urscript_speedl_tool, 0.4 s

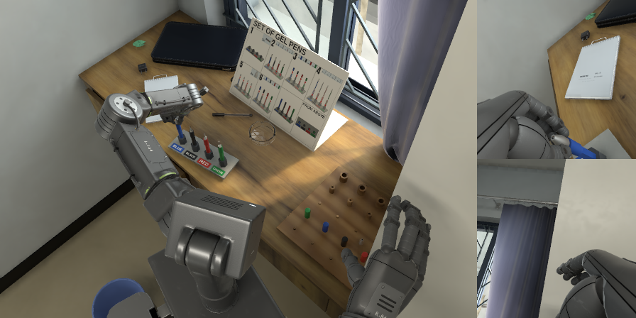R 124 525 248, 10 42 90, 58 -76 29, 81, tips 13 -10 103, 18 89 104, 3 90 105, -11 90 102, -24 88 86. L -300 1157 974, 0 100 0, 85 0 -53, 7, tips 12 -29 105, 20 -49 106, 5 -49 105, -8 -34 52, -18 -33 47. Base. Camera 2165, -7 82 57, 100 8 0

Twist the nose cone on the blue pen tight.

speedl(in_tool([0.000, 0.000, 0.001, 0.00, 0.00, 0.00]), a=5) # right
rq_move(0) # right
set_thumb([0.000, 0.000, 0.000]) # right
set_index([0.000, 0.000, 0.000]) # right
set_middle([0.000, 0.000, 0.000]) # right
set_ring([0.000, 0.000, 0.000]) # right
set_little([0.000, 0.000, 0.000]) # right
speedl(in_tool([0.001, -0.002, 0.000, 0.00, 0.00, 1.18]), a=5) # left
rq_move(255) # left
set_thumb([0.000, 0.000, 0.000]) # left
set_index([0.000, 0.000, 0.000]) # left
set_middle([0.000, 0.000, 0.000]) # left
set_ring([0.000, 0.000, 0.000]) # left
set_little([0.000, 0.000, 0.000]) # left
set_base([0.000, 0.000, 0.000])
